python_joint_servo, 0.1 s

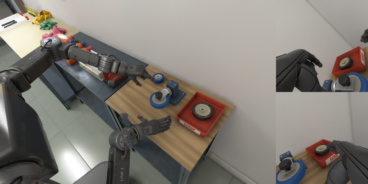R joints 6 23 -34 127 -21 -66 110, 505 -93 130, 63 56 -54, 70 -71 7, 81, tips 13 -29 91, 18 107 92, 3 108 93, -10 108 90, -25 103 72. L joints 83 45 -96 108 35 -26 50, 575 39 201, 36 -29 -89, -62 64 -46, 41, tips 13 -3 104, 12 -76 105, 5 -37 63, -8 -34 55, -18 -33 50. Torso joints 730. Base. Camera 295 -407 741, 30 59 -75, 79 -59 -15
right.servo_j([0.100, 0.406, -0.595, 2.217, -0.360, -1.148, 1.915])
right.gripper.move(0.081)
right.move_thumb(0.013, -0.029, 0.091)
right.move_index(0.018, 0.107, 0.092)
right.move_middle(0.003, 0.108, 0.093)
right.move_ring(-0.010, 0.108, 0.090)
right.move_little(-0.025, 0.103, 0.072)
left.servo_j([1.456, 0.785, -1.667, 1.889, 0.618, -0.461, 0.869])
left.gripper.move(0.041)
left.move_thumb(0.013, -0.003, 0.104)
left.move_index(0.012, -0.076, 0.105)
left.move_middle(0.005, -0.037, 0.063)
left.move_ring(-0.008, -0.034, 0.055)
left.move_little(-0.018, -0.033, 0.050)
torso.move(0.730)
base.move(0.000, 0.000, 0.000)

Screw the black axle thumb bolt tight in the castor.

right.servo_j([0.102, 0.406, -0.593, 2.227, -0.356, -1.160, 1.909])
right.gripper.move(0.080)
right.move_index(0.018, 0.107, 0.091)
right.move_ring(-0.010, 0.108, 0.091)
left.servo_j([1.162, 0.885, -1.393, 2.033, 0.195, -0.526, 1.106])
left.gripper.move(0.040)
left.move_thumb(0.012, -0.003, 0.104)
left.move_index(0.012, -0.075, 0.106)
left.move_ring(-0.008, -0.034, 0.054)
